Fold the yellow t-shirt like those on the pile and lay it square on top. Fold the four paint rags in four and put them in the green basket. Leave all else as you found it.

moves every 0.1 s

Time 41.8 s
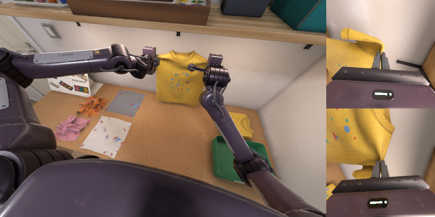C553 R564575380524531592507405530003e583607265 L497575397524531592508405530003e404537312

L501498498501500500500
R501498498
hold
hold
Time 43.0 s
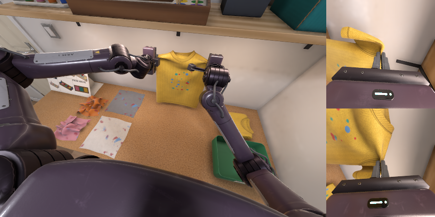C553 R564575380524531592507405530003e583607265 L497575397524531592508405530003e405537312

hold
hold
hold
hold
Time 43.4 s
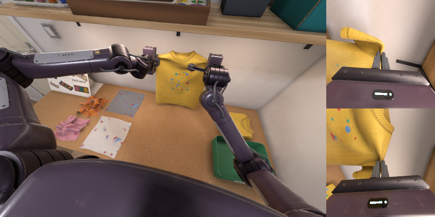C553 R564575380524531592507405530003e583607265 L497575397524531592508405530003e405537312

hold
hold
hold
hold
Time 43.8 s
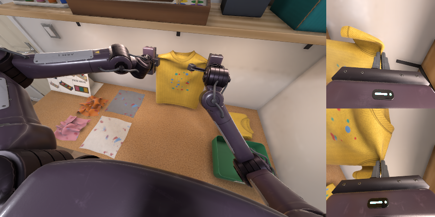C553 R564575380524531592507405530003e583607265 L497575397524531592508405530003e405537312

hold
hold
hold
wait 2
R501500497 L500500497
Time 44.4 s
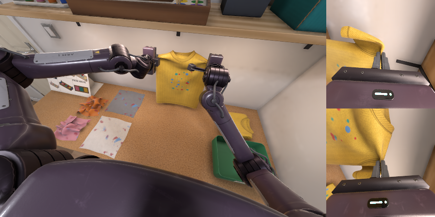C553 R564575380524531592507405530003e583607265 L497575397524531592508405530003e405537312

R500501495500500500500 L499501495
R499503491499500500500 L499503491499500500500
R498506487498500501500 L498505488
R497509484498500501500 L497508485498499501500
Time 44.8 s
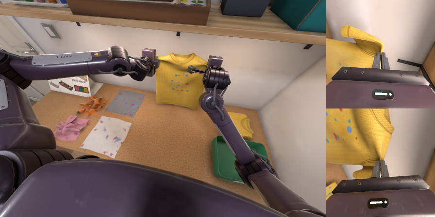C553 R563576377524533591508405532003e584607264 L496577394524532592508405531003e403538311

R497510482497500501500 L496511482497499501500
R496512480496500501500 L496512479496500501500e497500498
R496514478495501501500 L496514478495500502500
R496515477494501501500 L495515478494500502500
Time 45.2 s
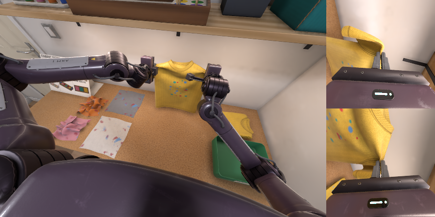C553 R561582369524538589510408537003e590606262 L494582386523538590510408537003e401539309

R496516478494500501500 L496516479494500501500
R495517479495500502500 L496516480495500501500
R495516480495500502500 L496517480495500501500
R495517480495500501500 L496517480495500501500
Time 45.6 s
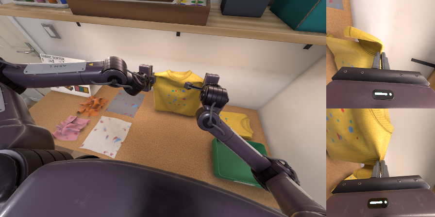C553 R559590360522546586512411545003e597603261 L492590377523546586512411544003e400541308

R496518480495500501500 L496518480495500502500
R496518481495500501500 L496518480495500502500
R495518481495500501500 L496518481495499501500e502501501
R496518480495501501500 L496519482495499501500e502501502
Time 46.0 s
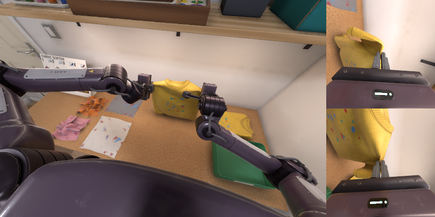C553 R557599353522553582513415551003e604597260 L490599369521553582513415551003e399542308

R496518480495501501500 L496519482496500502500e500504502
R495519481495500501500e507501491 L496520481495500502500e500504500
R495519480495500502500e504507486 L496518481495500501500e500504500
R495518479495500502500e504503491 L496518480495500501500e500504500
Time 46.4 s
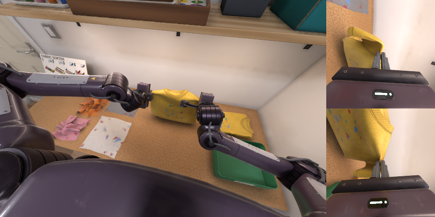C553 R555607345521559578515419557003e609594258 L488607361520559578515419557003e399544308

R494518480494500501500 L495519481494500502500
R495519481494500501500 L495519482494500502500
R495518482495500502500 L496519482495500501500
R495519481495500501500 L496519482495500501500
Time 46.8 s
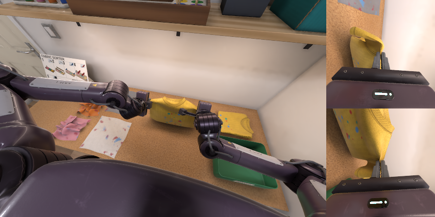C553 R553616337519566573517425564003e611593256 L486616353519566573517425564003e398546307

R496518480494500501500 L496518481494500502500
R496518480494500501500 L496519481494500502500
R495519481495500502500 L496519482495500501500
R495519481495500502500 L496519482495500501500e501503500
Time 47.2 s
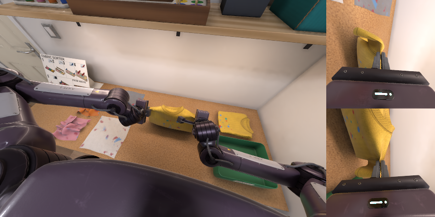C553 R551625329518572567518431570003e612593254 L484625346517572567518431570003e398548307

R495519480494500501500 L495519481495500502500
R496519481494500501500 L495519481495500502500
R496519481494500501500 L496519482494500501500
R495518481495500502500 L496519482494500501500
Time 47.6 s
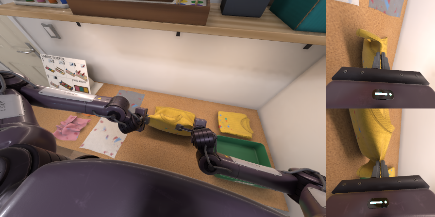C553 R549634321516578560519437575003e612596251 L482634338516578561520437575003e398550308

R495518481495500502500 L495519482495500502500
R495519481495500501500 L496518481495500501500
R496519481496500501500 L496518481495500501500
R495518481496500501500 L495519482496500501500e502503500
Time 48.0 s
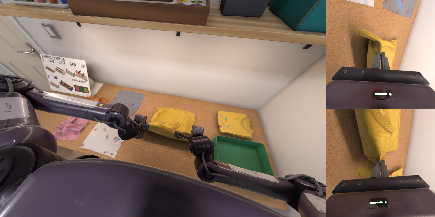C553 R547642314514582555521443580003e610600246 L480642330514582555521443580003e398553307

R495519480495500501500 L495519482496500501500
R496519481495500501500e496509483 L496519481496500501500
R496518481496500501500e496509482 L496519481496500501500e499510498
R496518481496500501500e495509483 L496519481496500501500e497512494
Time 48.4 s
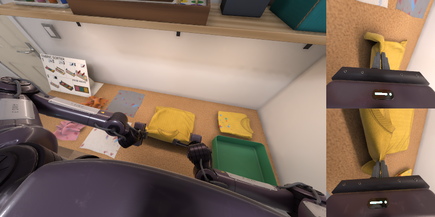C553 R545651306513586549522449583003e609603241 L478651322513586550522449583003e399556307

R495518481496500501500e493510482 L495519481495500501500e496513493
R495518481496500501500 L495519482495500501500e496512493
R495518480496500501500 L495518482496500501500
R495519480496500501500 L495518481496500501500e500509497
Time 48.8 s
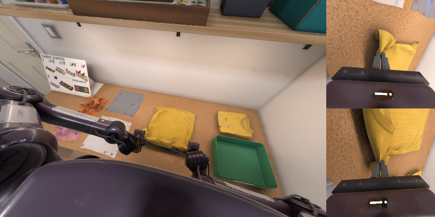C553 R543660298512589544522455586003e606607232 L476660315511589544522455586003e397561305

R495518481496500501500 L496518481496500501500e499512495
R496516482496500501500 L496517482496500501500e498512494
R496514484497500501500 L496515483497500501500e498510495
R497512486497500501500 L497512486498500501500e499508497
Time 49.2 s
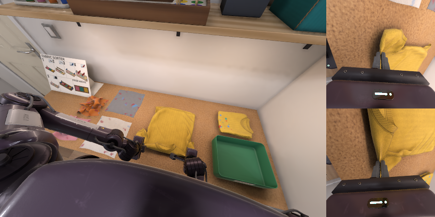C553 R541667290510592538523460589003e602610223 L474667307509592539523460589003e397566303

R498509489 L497509489498500500500
R499506492499500500500 L498506492498500500500
R499503495499500500500 L499504495
hold
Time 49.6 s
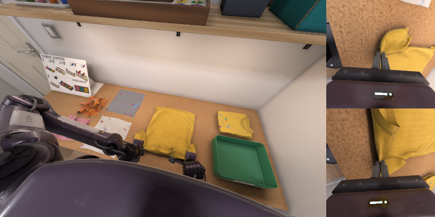C553 R540670287510593537523462590003e601611220 L473670304509593537523462590003e397568303

R500500498 Le498502497
hold
hold
hold
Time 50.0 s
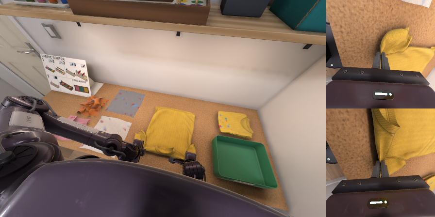C553 R540670287510593536523462590003e601611219 L473671304509593537523462590003e397568302

hold
R500500500 L499500499
hold
L499500499
L499500499
hold
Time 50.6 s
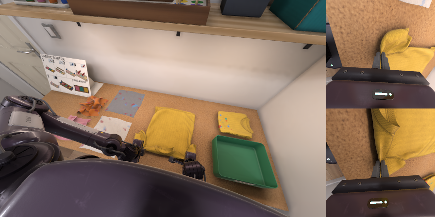C553 R540671287510593536523462590003e601611219 L473671304509593537523462590003e396568302

hold
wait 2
R500499499501500500500 L500500498501500500500
R500499498502500500500 L500499498502500500500e499501498
R499499498504500499500 L502499497504500499500e499502499
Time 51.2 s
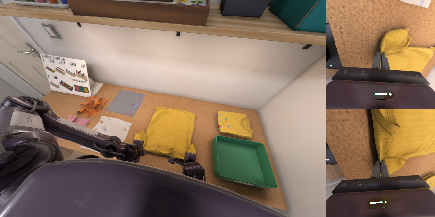C553 R540671287510592538523460589003e601611219 L473671304510592539523460589003e396568301

R499498498506500499500 L501499497505500498500e503502503
R500498497506500498500 L499498497507500498500
R500498497507500498500 L499498497508500498500e518512514
R500499497509500498500e490506494 L499498498509500498500e518524507
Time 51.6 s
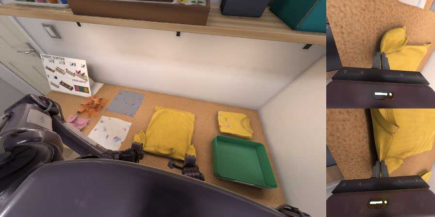C553 R539670286512587548522450584003e602610227 L472670303513587548522451584003e401571305

R500499496509500497500e484509472 L499497497510500498500e518532500
R500498495509501497500e486506471 L499497497511500498500e519535497
R500497496510501498500e491503479 L500498496510500498500e511534487
R500498497509500498500e494502484 L501498497509499497500e495530470
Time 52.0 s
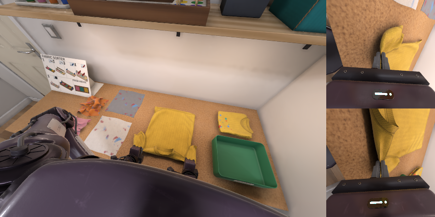C553 R539669285516579559520439576003e596613217 L472670302516579559520439577003e407585303

R500498498508500498500e494501485 L500498498509499498500e482524457
R499498497507500498500 L499498498508500498500e481516457
R499498497506500498500e496500490 L498498498507500499500e485510466
R500499498505500499500 L499498499505500499500
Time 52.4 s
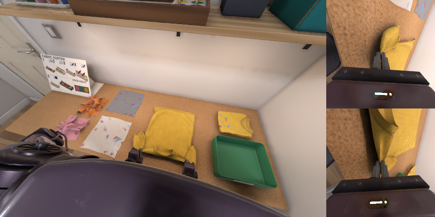C553 R539669285518572567518431570003e594614211 L472669301517572567518431570003e400593286

R501500499503500499500e498499491 L500498500503500499500e497503490
hold
R500499499501500500500 L500500499501500500500
hold
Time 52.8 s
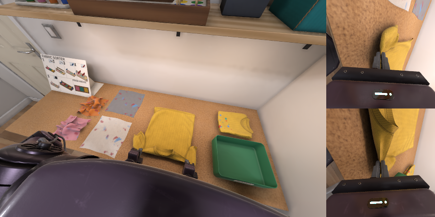C553 R539669284518571568518429568003e593613209 L472669301517571569518429568003e399593283

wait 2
R500500499500500500510 L500499499500500500510
R500500499500500500503 L500499499500500500504
R500500499500500500510 L500499499500500500510
R500499499e499500496
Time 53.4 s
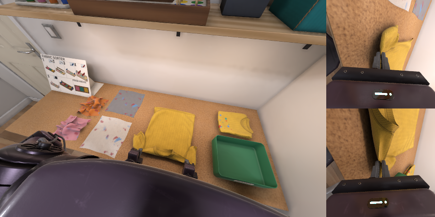C553 R539669284518571568518429569013e593613209 L472669301518571568518429568003e399593283

Re498499494 Le498500495
hold
hold
hold
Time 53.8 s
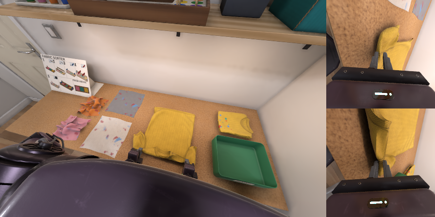C553 R539669284518571568518429569013e593613208 L472669301517571569518429568013e398593282

R501499499500500500517 L501499499500500500517
Re499500495 L500498498
R500498498500500500513 L500497498500500500513e497500494
R499496497e497499491 L500496497e495498492
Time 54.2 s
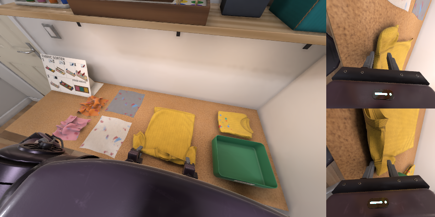C553 R539668284518571568518430569040e592613206 L472668301517571568518429569040e398593281

R499495496499500501500e496498489 L500495496499500500500e495497494
R499494495498500501500e496499490 L499493495498500501500e495496495
R499491494497500501500e495499489 L499491494498500501500e494496494
R499489492e492498485 L499490492497500501500e493495491
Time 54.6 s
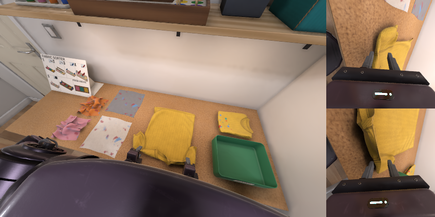C553 R538665283517573566519432571040e590612201 L471666299517573566519431570040e395592278

R498488490498500500500e490497482 L498489491497500501500e492495488
R498488490497500500500e489496480 L498488490498500500500e493496487
R498489491e489496481 L498488490499500500500e494497488
R499490492499500501500e490496484 L499490492499500500500e495498490
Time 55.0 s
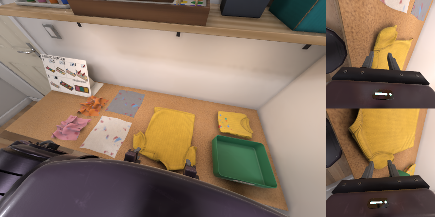C553 R537660279517576563519434573040e586611193 L470661295516575564519434573040e392590273

R499492493499500501500e492496487 L499492494499500501500e496498492
R500495496499500500500e493497490 L499494496499500501500e497498494
R500497497e494498493 L500496497e498498495
Re497499496
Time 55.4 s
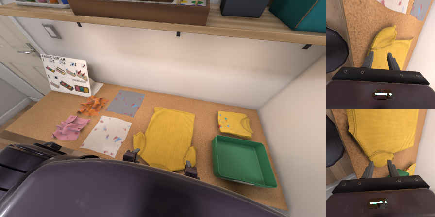C553 R537658277517577562519436574040e583609189 L470658294516576562520436574040e391589270

hold
hold
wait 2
B500500501
B499502510
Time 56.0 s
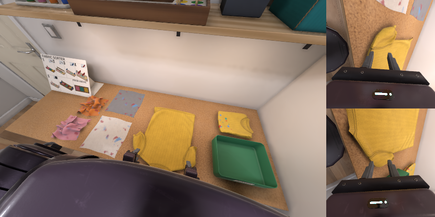C553 R537658277517577562519436574040e582609188 L470658294516576563520435574040e391589270

B498505525
B496507540
B494509553
R499499499 B493511562
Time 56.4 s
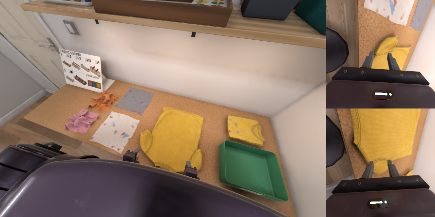C553 R537658277517577562519436574040e582609188 L470658293516576562520436574040e390589270

B493512567
B493512567
B493511563
B494510555
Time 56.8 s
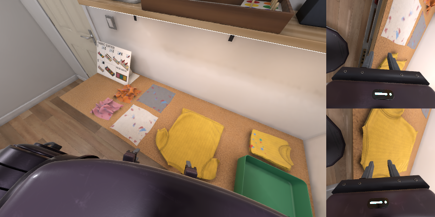C553 R537657277517577562519436574040e583609188 L470658293516576563520435574040e391589270

B496508543
B497505529
B499502514
hold
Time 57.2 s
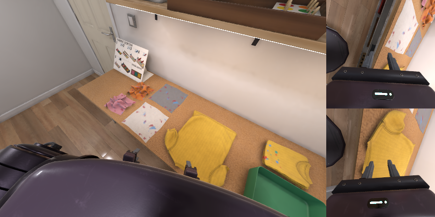C553 R537657277517577562519436574040e583609188 L470658294516576563520435574040e392589270

hold
hold
hold
hold
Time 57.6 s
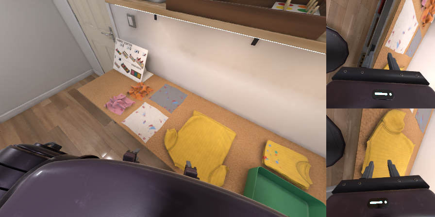C553 R537658277517577562519436574040e582609188 L470658293516576563520435574040e391589270

R501499502 L500499502
R504498506e495500497 L501498507e497496499
R507496513499499500500e491500495 L502496513499499499500e495493500
R509495519499498499500e488501496 L502494519e495490505
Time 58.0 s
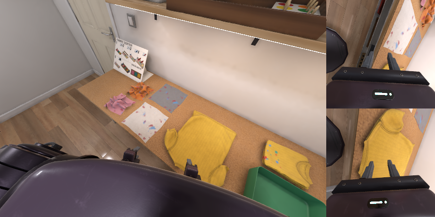C553 R538656280516577562519436575040e580609187 L470657297516577562519436574040e390587270

R511494526499498499500e483504499 L503493526498498499500
R514493532498498499500e484508507 L504493532498498498500
R517492537497497498500e489513520 L506492536498498498500
R518492539498497498500e494516528 L507492537497497498500
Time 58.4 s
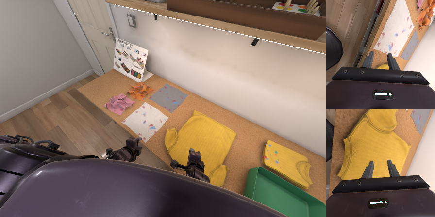C553 R545654294516579560514438577040e574613191 L472654311516578561515437577040e388580277

R517493537498498499500e496515530 L508492533497497498500
R515494534498498499500 L508493528497498498500
R514495534498497498500 L509494525497498498500
R515496534498497498497 L509496523497498498500
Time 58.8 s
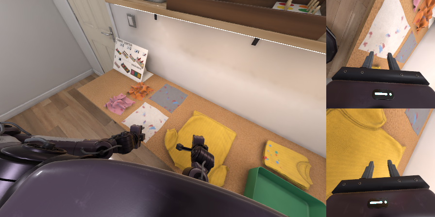C553 R551651310516580558510441580040e572619204 L475651325515580558510440580040e386572281

R514496534498497499500 L509497521497497498500
R513497533498497498500 L510498518497497498500
R513498531496494497500 L511500514495495497500
R512499530494490495500 L512501510493491496500
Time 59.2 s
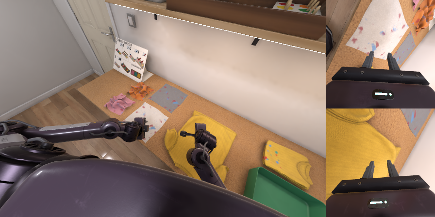C553 R557651325515583554503445583037e571622216 L480650334515582555503444583040e389578284

R511500529494488494500 L512501508492487496500
R511501529494487494500 L513502508492486496500
R510503528493487494500 L514503506491486496500e539541508
R510503527493487493500 L515504504491486496500e542537510
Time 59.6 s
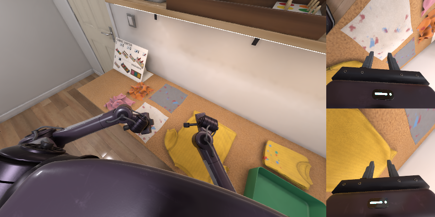C553 R562652338513587548481455587037e568623229 L485651338511588547482455588040e403595286

R509504526493487494500 L517504502492486496500e539525516
R508505524493487494500 L519504501492487496500e528500533
R508505523494488494500 L519505500492488496500e518477546
R508507523494488494500 L518506498492486496500e516474543
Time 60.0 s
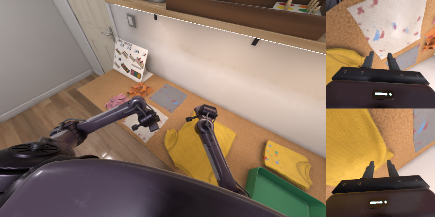C553 R566654350513590541460467586037e566621241 L493654339508592538462468587040e415597299

R507508523493487494500 L519507496491485495500e520482532
R508509523493486493500 L521508493491486495500e522490523
R507510522493486493500 L523509491491486496500e523494518
R506511521493487494500 L525510489491486495500e524495515
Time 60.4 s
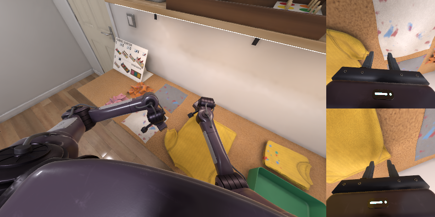C553 R569659360515593533440482578037e566617253 L503657336507596526442483579040e425591310

R505511520493487494500 L525510487492486495500e521495513
R504511517494488494500 L523510486493488496500e519497511
R503510513495490495500 L521508486494490496500e517497508
R502509510496492496500 L517507487495491497500e513496507
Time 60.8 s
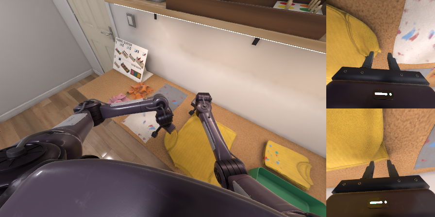C553 R571664368518595527427494569037e566612264 L512662331509598518428494569040e433589314

R502505507498494497500 L512505490496494498500e510495506
R501503503499497498500 L507504493498496498500e506496504
R501501501499498499500 L504502495499498499500e503497503
L502500497
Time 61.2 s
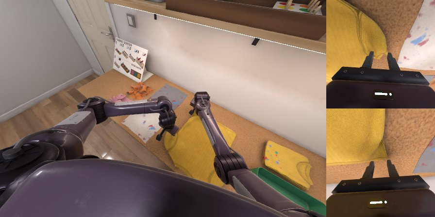C553 R571667371520595524422500562037e566609267 L516664328511598514422500563040e436588316

R500499499
hold
hold
R500501499 L500502499
R500503499 L500505499e501496503
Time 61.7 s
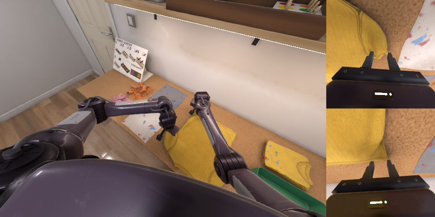C553 R571667371519595524422500562037e566609267 L517665328511598514422500563040e436588316

R500505499 L500509499e501493505
R500508499 L500512500e501497502
R499509498 L500513499
R499508498 L500512499
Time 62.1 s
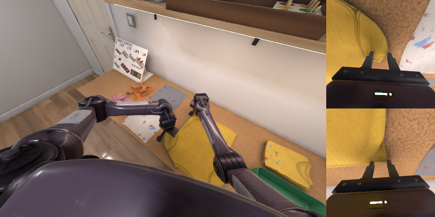C553 R571671371519595524422500562037e565609268 L517670328511598514422500563040e436587317

R499508499 L499510499
R500506499500500500497 L500508498
R500505499500500500509 L500507499
R500504499 L500505499
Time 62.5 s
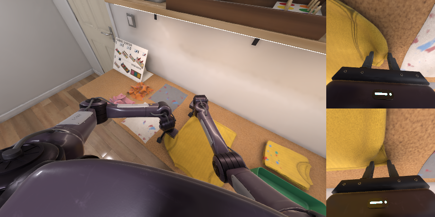C553 R571674371519595524422500562037e565609268 L517674328511598514422500563040e436588316

R500502499 L500503499
hold
R501502499
hold
